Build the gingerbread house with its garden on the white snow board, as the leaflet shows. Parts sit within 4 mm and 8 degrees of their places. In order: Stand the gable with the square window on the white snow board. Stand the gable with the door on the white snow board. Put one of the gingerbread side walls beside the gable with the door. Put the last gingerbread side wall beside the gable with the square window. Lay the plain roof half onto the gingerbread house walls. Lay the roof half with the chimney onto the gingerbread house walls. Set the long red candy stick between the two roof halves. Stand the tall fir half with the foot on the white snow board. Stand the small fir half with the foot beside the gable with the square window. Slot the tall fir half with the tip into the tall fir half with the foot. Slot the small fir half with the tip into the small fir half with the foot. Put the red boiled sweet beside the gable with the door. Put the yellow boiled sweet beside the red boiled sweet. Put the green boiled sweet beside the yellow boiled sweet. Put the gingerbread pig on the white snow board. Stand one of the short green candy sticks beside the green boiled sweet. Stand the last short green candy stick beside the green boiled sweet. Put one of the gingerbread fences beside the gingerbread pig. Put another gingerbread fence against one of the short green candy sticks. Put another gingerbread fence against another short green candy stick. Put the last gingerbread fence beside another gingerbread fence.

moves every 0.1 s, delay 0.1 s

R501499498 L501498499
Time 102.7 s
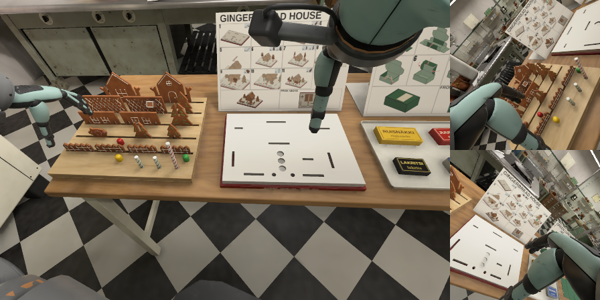C551 R530548308500600500536500593081t513490603i518589604m503590605e591497256 L415574328500600500464500407081t513510603i518411604m503411605e368556249

R500496498 L500496498
R500489498e496487495 L500490498e499487497
R500482497501500500500e495477491 L500482498501500500500e498475496
R500476496e495473490 L500475497e497471497
R500473497e494473491 L501472496e498471500
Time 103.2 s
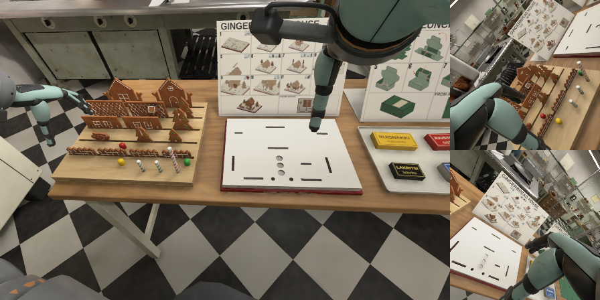C550 R531547310500600501536499593081t513490603i518589604m503590605e590494255 L416573330500600501463501407081t513510603i518411604m503411605e368553251

R501475499e495475493 L501475498e498473500
R501479500e496477495 L501478500e498475500
R502479500e496477495 L501478500e498475500
R502478499e496477495 L501478499e498475499
R501479498e496477495 L501478499e499476500
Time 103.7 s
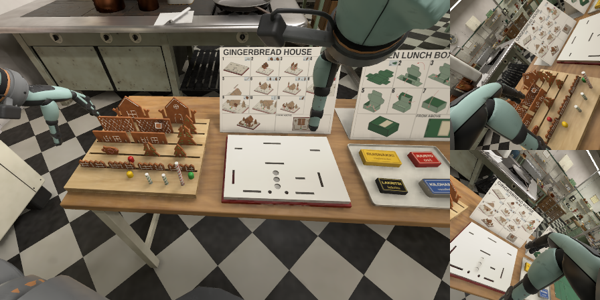C548 R534548316500600500537500593081t513490603i518589604m503590605e590494256 L419574336500600500463500407081t513510603i518411604m503411605e370552256

R501480498e496478497 L501479499e499478500
R501480499e496478497 L500480499e499477500
R501482500e496479498 L500482499e499478500
R501488500e497483500 L501488499e499483500
Re498491500 L502494499500500500500
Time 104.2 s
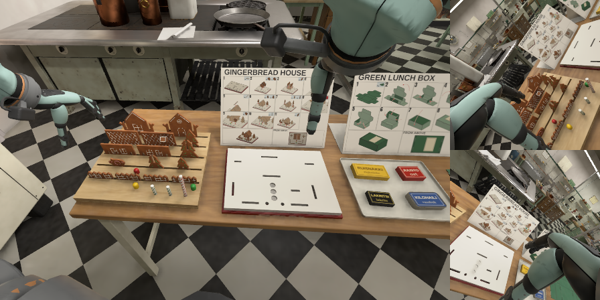C546 R535551320500600500537500593081t513490603i518589604m503590605e590495259 L420577340500600500463500407081t513510603i518411604m503411605e371552260

hold
hold
R501497499500500500500 L500497499
hold
B501499499
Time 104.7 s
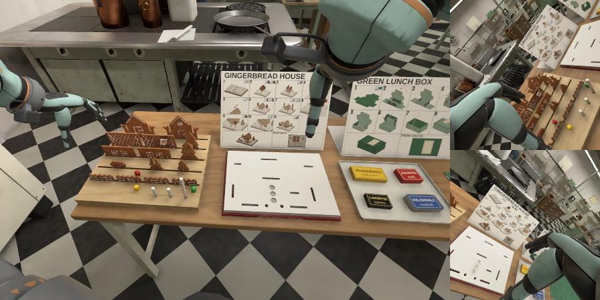C546 R535551320500600500537500593081t513490603i518589604m503590605e590495258 L420578340500600500463500407081t513510603i518411604m503411605e370552260

B508494495
B520487487
B528481482
B529480481
B522485486
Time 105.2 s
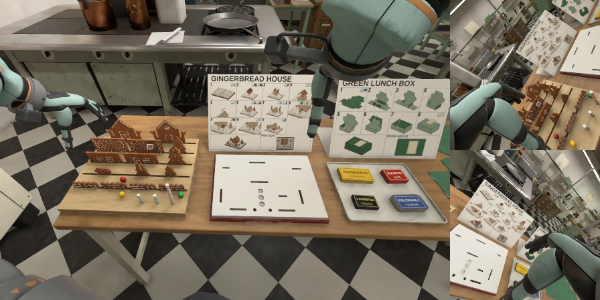C546 R536551320500600500537500593081t513490603i518589604m503590605e591495258 L421578340500600500463500407081t513510603i518411604m503411605e371552261

hold
hold
hold
hold
hold
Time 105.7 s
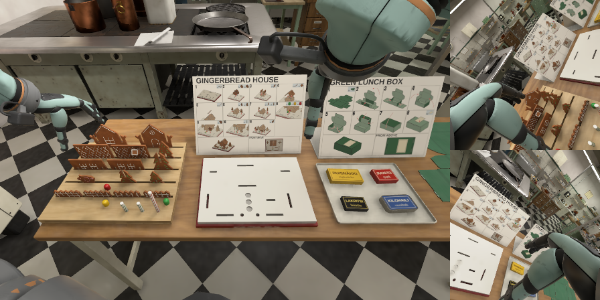C546 R535550320501600501536499593081t513490603i518589604m503590605e592494260 L420578340501600501463501407081t513510603i518411604m503411605e373553261

hold
hold
L504498501
hold
hold
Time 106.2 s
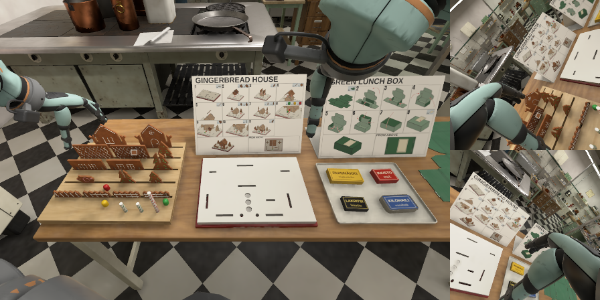C546 R535551320500600500537500593081t513490603i518589604m503590605e588495258 L420577340500600500463500407081t513510603i518411604m503411605e369552259

R498498496
Re502501500 Le501513507
Le503528510
R503499501 Le505531511
Le506530511
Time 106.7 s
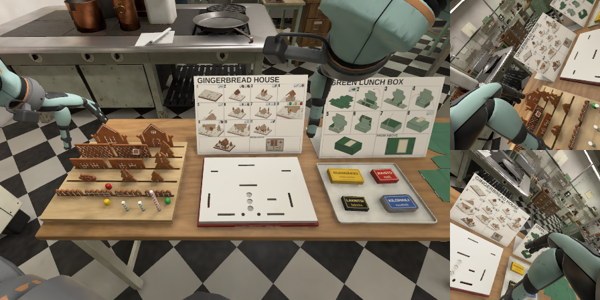C546 R536551320500600500537500593081t513490603i518589604m503590605e590495258 L420578340500600500463500407081t513510603i518411604m503411605e372562264

Le508529513
Le507524510
hold
hold
L502498499
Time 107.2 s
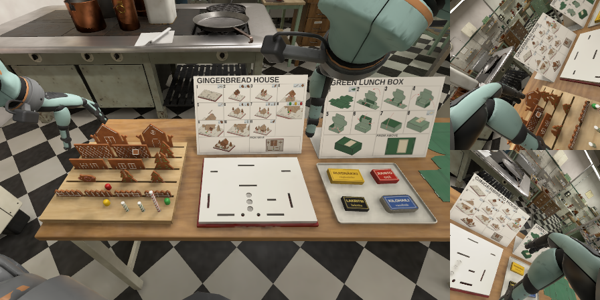C546 R535551320500600500536500593081t513490603i518589604m503590605e590495258 L420578340500600500463500407081t513510603i518411604m503411605e374571267

hold
Lt500499500i500501500m500501500
R508499497500501500500 L503496502500501500500t500494501i500506501m500507500
R519500495499502501500 L507493506500502500500t500489501i500511501m500512500
R530500490499504501500 L516496514500504500500t500485501i500514501m500512500
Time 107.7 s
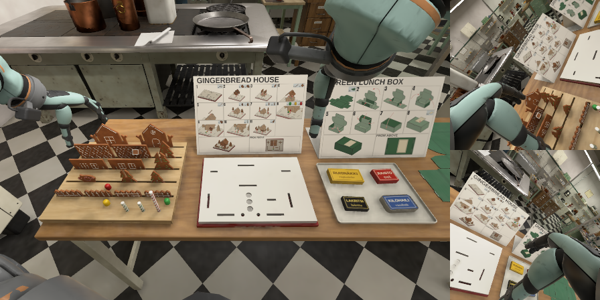C546 R539551320499600499538501593081t513490603i518589604m503590605e593495257 L422577342500600500462500408075t513505604i518418605m503417605e375569270

R539500484500505500500 L526503523500506500500t500487500i500512500m500512500e507492527
R544499480500506500500 L530508530501507500500t500489500i500511500m500512500e512494534
R546499479500507500500 L530511535501508500500t500488500i500511500m500512500e514496535
R546499478500507500500 L527514537501507500500t500487500i500512500m500512500e517500535
R546498478499506499500 L524515539501506499500t500489500i500511500m500511500e521508535
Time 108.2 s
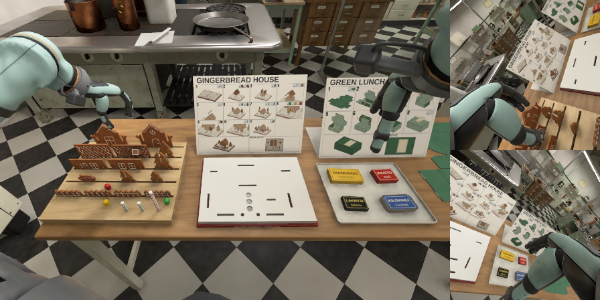C546 R562552310499600500548500588081t513490603i518589604m503590605e608498241 L436582360499600499450499413037t513485605i518437606m504436605e380564288

R546498477499506499500 L518517541501505499500t500497500i500506500m500505500e524517533
R546498477500507500500 L511519542t500497500i500503500m500504500
R547498478500507500500 L501520541502499500500t500496499i500504499m500502499
R547498478499507499500 L489520539502496500500t500499500i500501500m500501500
R546499477499507499500 L476520533502493500500t500499500
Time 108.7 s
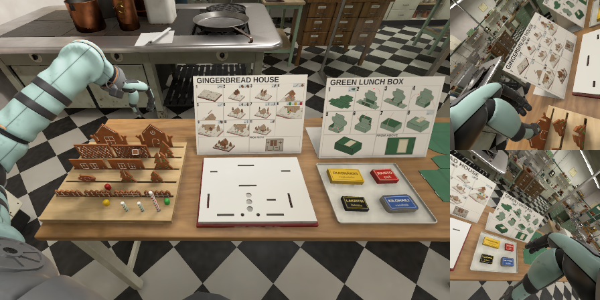C546 R588552299499600500559501581081t513490603i518589604m503590605e620505219 L438593383500600499449499414022t513478604i518445605m504443605e393572303

R546499477500507499500 L465518526501490500500
R546498478500507499500 L458515520501488500500m500501500
R546498478499507500500 L455514515501487501500
R545498479499507500500 L454513513501486501500
R543498480500506499500 L453512512501486501500
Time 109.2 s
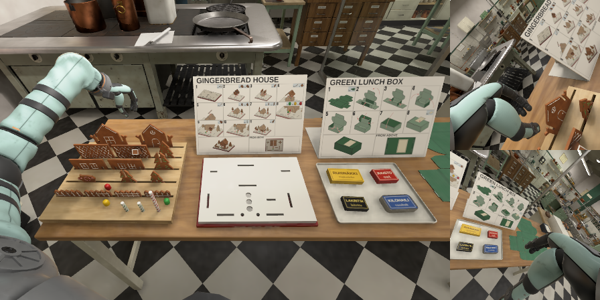C546 R613552287498600500568502573081t513490603i518589604m503590605e625515201 L416602395500600499469499405022t513478605i518444606m504443605e394574304

R536499484500505499500 L453512512501486501500
R525499488499504499500 L453512512501486501500
R514499493 L455512512501487501500
R505498497500501499500 L457513511501488501500
L467513508500490501500
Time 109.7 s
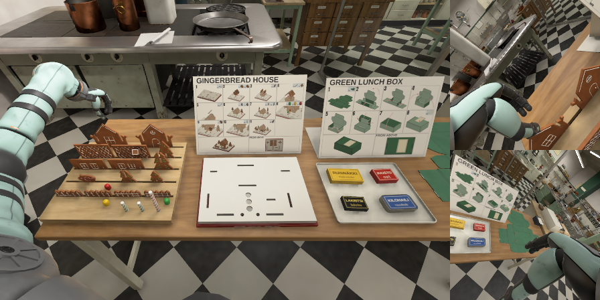C546 R625552282499600499573501569081t513490603i518589604m503590605e626520194 L390610402500600500493500400022t513478605i518444606m504444605e397573307

L480513504500494501500
L491508501501497501500
hold
L500499499
hold
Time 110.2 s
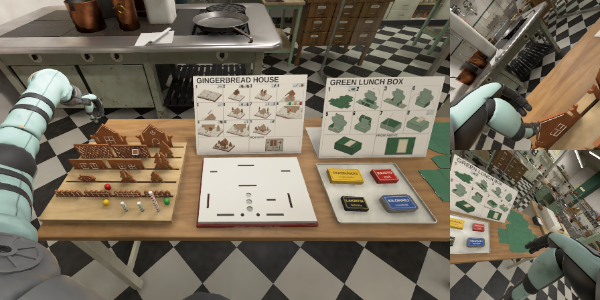C546 R625552282499600499573501569081t513490603i518589604m503590605e626520194 L385614403500600500499500400022t513478605i518444606m504444605e399573309

hold
hold
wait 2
R501498498 L501496498
hold
hold
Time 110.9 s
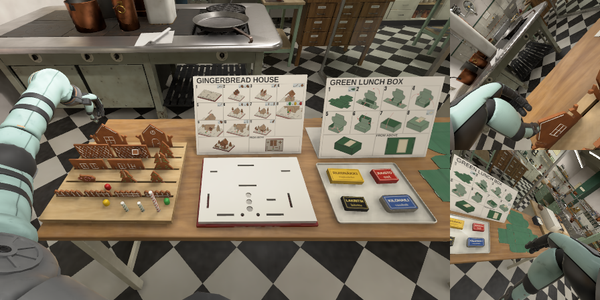C546 R625551282499600499573501569081t513490603i518589604m503590605e626520194 L385614403500600500499500400022t513478605i518444606m504444605e399573309

R500499498 L500499499
L499506499
L497513499
L497517499
L499517499
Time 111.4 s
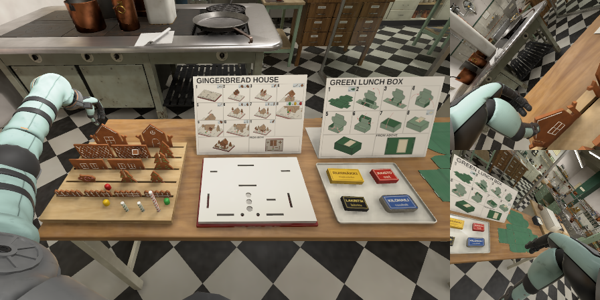C546 R625552282499600499573501569081t513490603i518589604m503590605e626520194 L384619403500600500499500400022t513478605i518444606m504444605e400574309

L500517499500499500500
L500517499
L500516499
L501514498
L501507498
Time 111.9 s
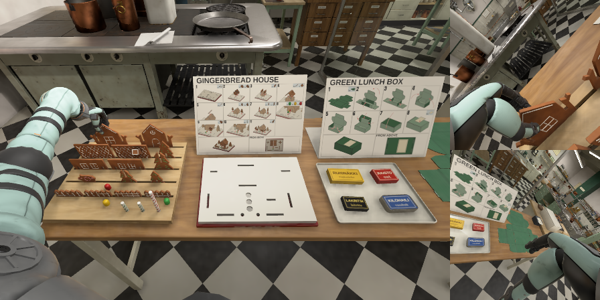C546 R625552282499600499573501569081t513490603i518589604m503590605e626520194 L384629403500600500499500400022t513478605i518444606m504444605e404577311

hold
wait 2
Lt500495500i500506500m500505500
hold
Lt500495500i500507500m500505500
Lt500495500i500507500m500505500
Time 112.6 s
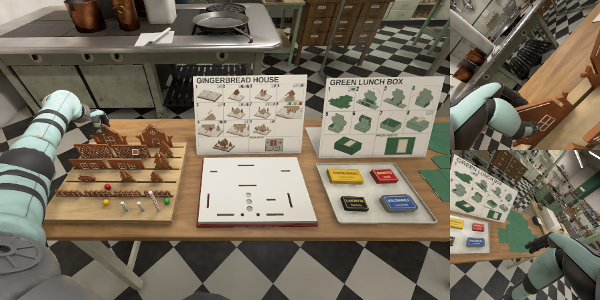C546 R625552282499600499573501569081t513490603i518589604m503590605e626520194 L384630403500600500499500400014t513474605i518449606m504448605e404577311

Lt500495500i500507500m500505500
Lt500495500i500507499m500505500
Lt500495500m500505500
Lt500500499i500502499m500505500
L500499499t500495498i499505498m500501499
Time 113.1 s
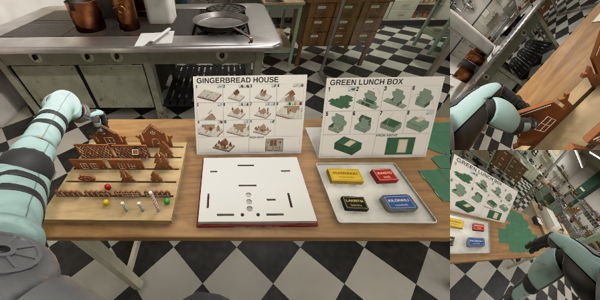C546 R625552282499600499573501569081t513490603i518589604m503590605e626520194 L384630403500600500499500400003t513470605i518455606m504454606e404577311

Lt501490496i499507497m500501498
Lt501485495i499509497m500501498
Lm500502499
Lt501487496
Lt501488496i499510496
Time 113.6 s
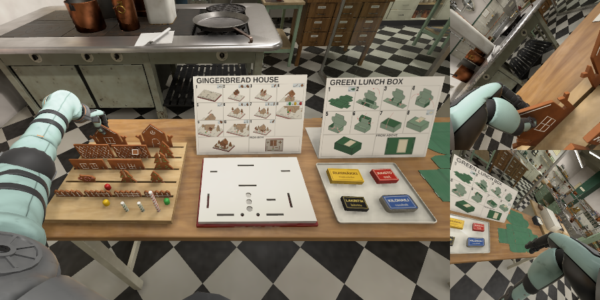C546 R625552282499600499573501569081t513490603i518589604m503590605e626520194 L384630403500600500499500400002t513469604i517456606m503454605e404577311

Lm500503498
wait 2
L500487498
L500474498
L501465498
L503459498
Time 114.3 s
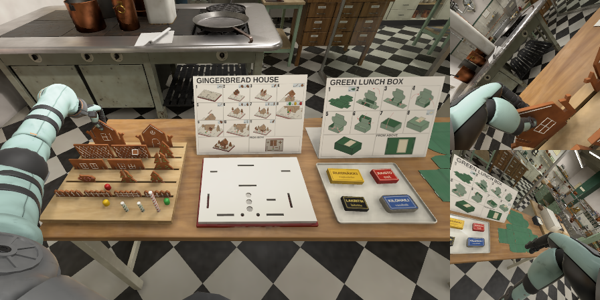C546 R625551282500600499573501569081t513490603i518589604m503590605e626520194 L384621403500600500499500400002t512469604i517456606m503454605e401575309

L506453498
L512450497
L521453494
L531459492
L541474491
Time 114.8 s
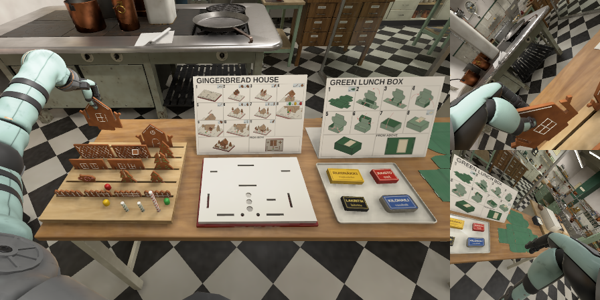C546 R625552282499600499573501569081t513490603i518589604m503590605e626520194 L393597401499600500500500400002t512469604i517456606m503454605e395569307

L548488489
L551498489
L552503489
L552505488
L552505488500500499500
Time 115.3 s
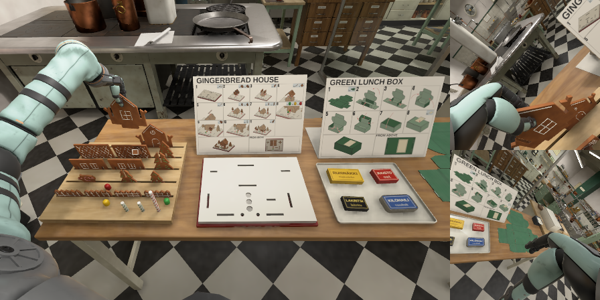C546 R625552282499600499573501569081t513490603i518589604m503590605e626520194 L421596396499600500500500400002t512469604i517456606m503454605e395571306

L552505489
L552504489
L552504488e520512512
L551504488
L551504489
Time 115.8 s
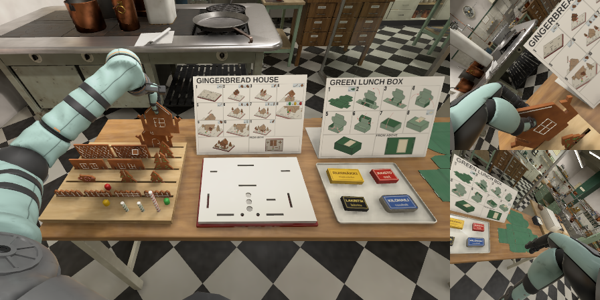C546 R625552282500600499573501569081t513490603i518589604m503590605e625520194 L450599390499600500500500400002t512469604i517456606m503454605e404577312

L551504489
L551504488
L551504488
L550504489500499499500
L550504488
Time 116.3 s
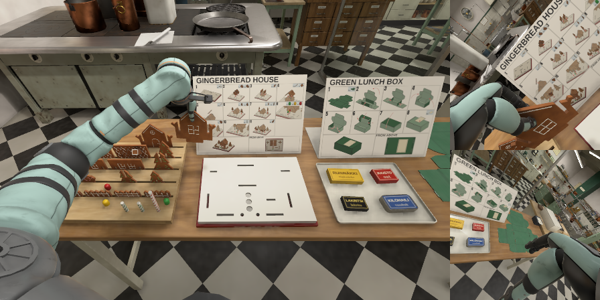C546 R625552282499600499573501569081t513490603i518589604m503590605e625520194 L478602385500600500501500400002t512469604i517456606m503454605e421581319

L550504488
L550505489
L548507489
L545510489
L539515491
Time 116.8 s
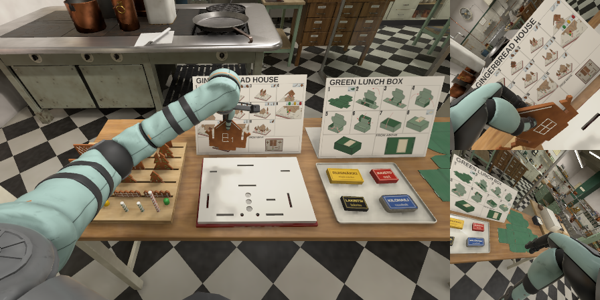C546 R625552282499600499573501569081t513490603i518589604m503590605e625520194 L506607379500600500501500400002t512469604i517456606m503454605e441584323

L532520492
L521524494
L511526497
L503521498
L499512499m500502499
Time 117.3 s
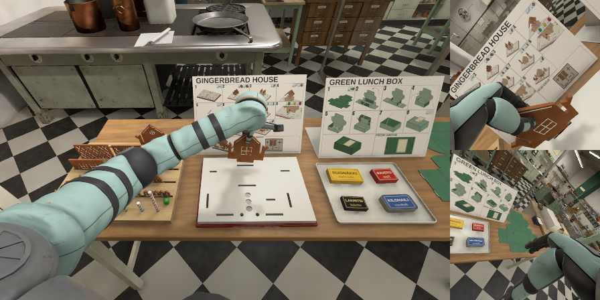C546 R625552282499600499573501569081t513490603i518589604m503590605e625520194 L517620377500600500501500400002t512469604i517456606m503454605e450589321

L498505499
L499500499500500500500
hold
hold
hold
hold
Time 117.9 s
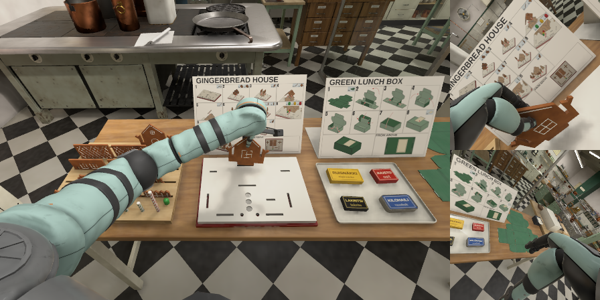C546 R625552282499600499573501569081t513490603i518589604m503590605e625520194 L517622377500600500501500400002t512469604i517456606m503454605e450589320

L497499500
L496499500
hold
hold
hold
L499499500501497499500
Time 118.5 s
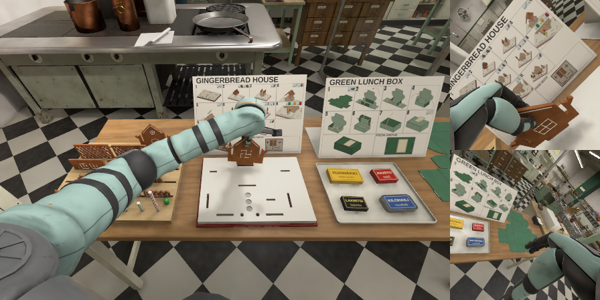C546 R625552282499600499573501569081t513490603i518589604m503590605e625520194 L516622377500600500501500400002t512469604i517456606m503454605e449589320

L499500500503495498500
L499501501503495498500
L499500501502495498500
L499499500502497499500
hold
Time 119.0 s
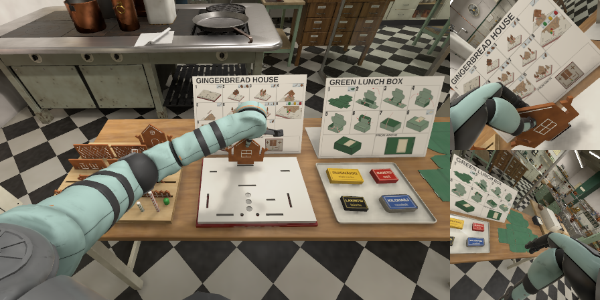C546 R625552282499600499573501569081t513490603i518589604m503590605e625520194 L516623378503600504509504401002t512469604i517456606m503454605e450591319

hold
hold
L499501500500500499500
L498503500
L498504500
L499504499
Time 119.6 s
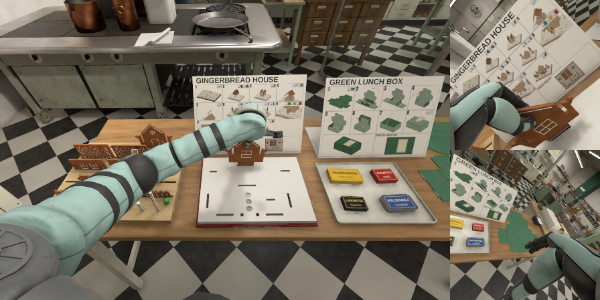C546 R625552282499600499573501569081t513490603i518589604m503590605e625520194 L516624378504600504509504401002t512469604i517456606m503454605e450591319

L499504499
L499504499
L499504499
L498504499
L498504499
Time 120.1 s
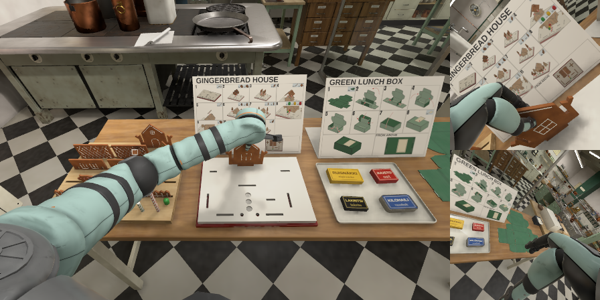C546 R625552282499600499573501569081t513490603i518589604m503590605e625520194 L516627378504600504509504401002t512469604i517456606m503454605e450592319

L499504499
L499502499
hold
hold
Lt502494498i500506498m500501500
Lt500499500i500501500m500501500
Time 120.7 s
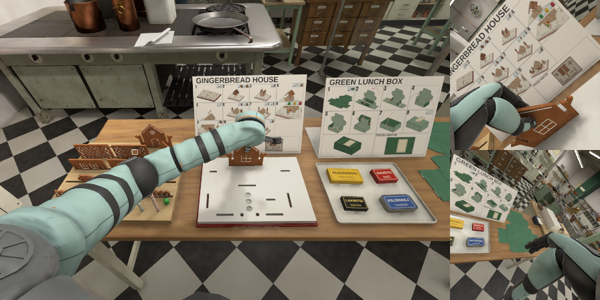C546 R625552282499600499573501569081t513490603i518589604m503590605e625520194 L516629378504600504509504401002t512469604i517456606m503453605e450593318

Lt500501500i500499500m500499500
L499499500t500501500i500499500m500498500
Lt500502500i500498500m500497500
Lt500502500i500494501m500497500
Lt500503500i500492500m500497500
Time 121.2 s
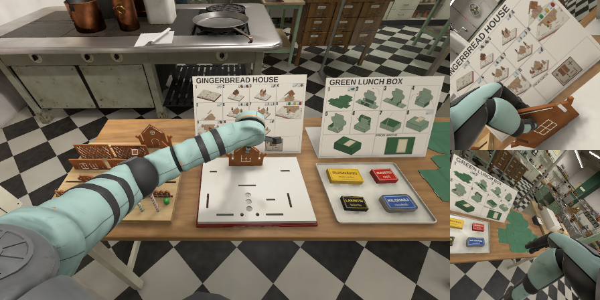C546 R625552282499600499573501569081t513490603i518589604m503590605e625520194 L516629378504600504509504401007t512473605i517456606m503451605e450593318

Lt500503499i499490499
Lt500501500i500493499
Lt501499500i500497499
Li501500500m500499500
hold
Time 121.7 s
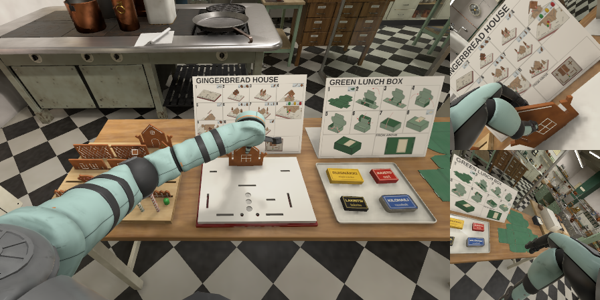C546 R625552282499600499573501569081t513490603i518589604m503590605e625520194 L516629378504600504509504401014t512474605i517447605m503449605e450593318

hold
hold
Lm501500500
L499494499t500505500i500496500m501495500
L499485499
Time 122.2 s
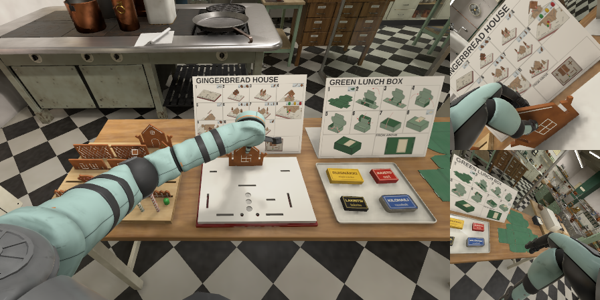C546 R625552282499600499573501569081t513490603i518589604m503590605e625520194 L516628378504600504509504401015t513474605i518447605m504447605e450592318

L498477499t500504500e500492505
L498473499e500490506
L495474501e498491506
L486480504
L473487507
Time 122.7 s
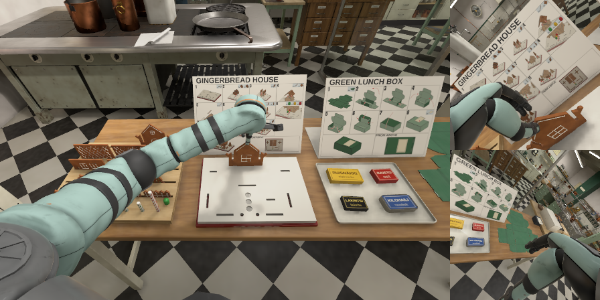C546 R625552282499600499573501569081t513490603i518589604m503590605e625520194 L514616379504600505509504401022t512478605i518444605m504443605e448588321

L460493510499501500500
L452497512499502501500
L448498514499502501500
L448498514499502501500
L449498514
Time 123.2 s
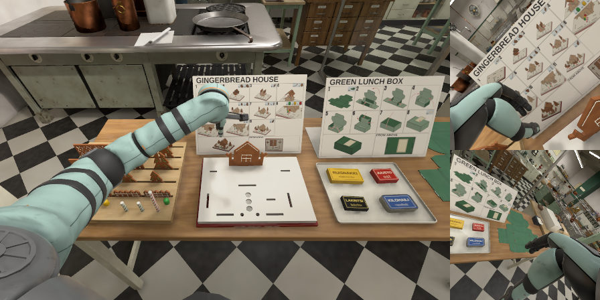C546 R625551282499600499573501569081t513490603i518589604m503590605e625520194 L489614386503600503506503400022t512478605i518444605m504443605e428587319

L450499514499501501500e466489493
L450499514499502501500
L449498513
L449498513500502500500
L449498514499502501500
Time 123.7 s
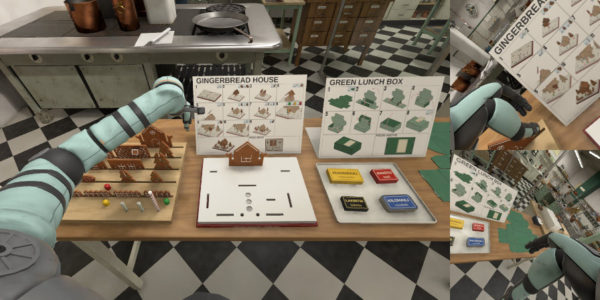C546 R625552282499600499573501569081t513490603i518589604m503590605e625520194 L461614394502600502503502400022t512478605i518444605m504443605e411581314

L449498514499502501500
L450499513
L450498513500501501500
L456501511500501501500
L468506508500501501500
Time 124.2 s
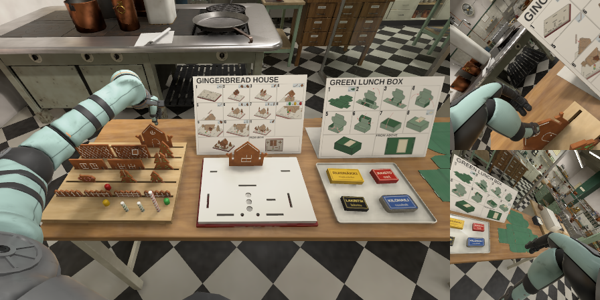C546 R625552282499600499573501569081t513490603i518589604m503590605e626520194 L434615401500600500500500400022t512478605i518444605m504443605e403576310

L480511505
L492516501
L498518499500500500500
L500518499
L501518499
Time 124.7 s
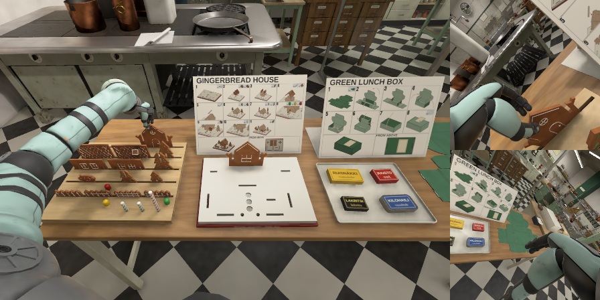C546 R625552282499600499573501569081t513490603i518589604m503590605e625520194 L428624403500600500499500400022t512478605i518444605m504443605e403580310

L501516499
L499512499
hold
hold
hold
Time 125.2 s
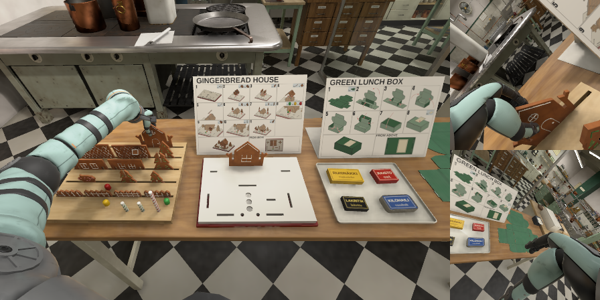C546 R625552282499600499573501569081t513490603i518589604m503590605e626520194 L428630403500600500499500400022t512478605i518444605m504443605e405582309

hold
hold
L501498498
L502498498
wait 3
Lt500494500i500506500m500505500
hold
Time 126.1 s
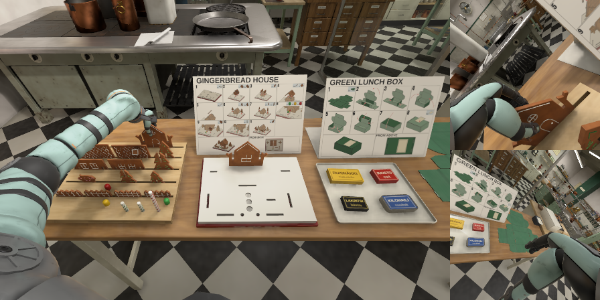C546 R625552282499600499573501569081t513490603i518589604m503590605e626520194 L429630403500600500499500400022t512478605i518444605m504443605e405582309

Li500506500m500505500
Lt500495500i500506500m500505500
Lt500495500i500506500m500505500
Lt500495500i500506500m500505500
Lt500495500i500506500m500505500
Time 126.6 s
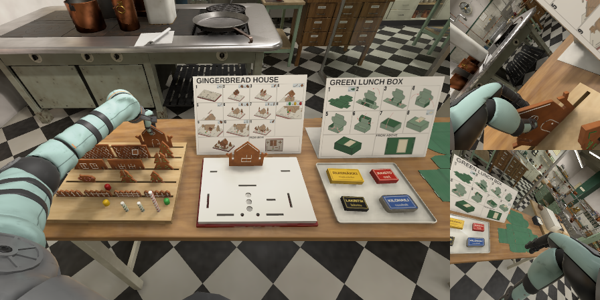C546 R625552282499600499573501569081t513490603i518589604m503590605e626520194 L429630403500600500499500400005t513470605i518453606m504451605e405582309

Lt500500499i500502499m500505500
Lt500497499i500504499m500501500
Lt501491497i499505498m500501499
Lt501485496i499506498
Lt502484495i499509497m500503498
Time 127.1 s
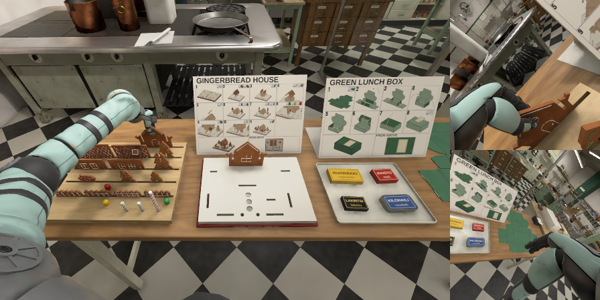C546 R625552282499600499573501569081t513490603i518589604m503590605e625520194 L429630403500600500499500400003t513470605i518455606m504454605e405582309

Lt501486495
Li499511496
Lm500504498
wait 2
L499488499
L500475499
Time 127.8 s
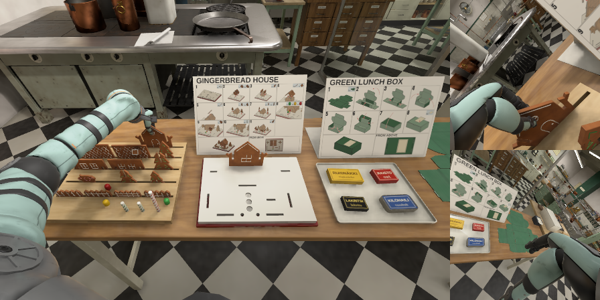C546 R625552282499600499573501569081t513490603i518589604m503590605e625520194 L429628403500600500499500400002t512469605i517455606m504454605e404581309

L501465499
L502458498
L507451495
L512449492
L522455487
